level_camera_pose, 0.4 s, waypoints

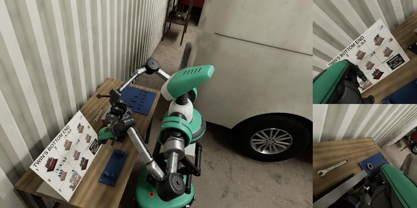R -184 932 1044, 0 100 0, -21 0 98, 8, tips 16 30 107, 18 61 109, 7 45 63, -10 43 56, -22 42 51. L -141 831 645, 0 100 -1, 97 -1 -24, 22, tips 15 -21 124, 15 -73 125, 6 -43 74, -10 -40 66, -21 -39 60. Base. Camera 1112, 9 63 77, 99 -14 0
R454733511500600500479500598008t500500500i500500500m500500500r500500500l500500500 L465708411500600499597499476022t500500500i500500500m500500500r500500500l500500500 B500500500

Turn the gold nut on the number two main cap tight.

R454732511500600500408500540009t501500499i500503500m500498507r500499504l500498504 L465707411501600500597499476023i500499500m500500499
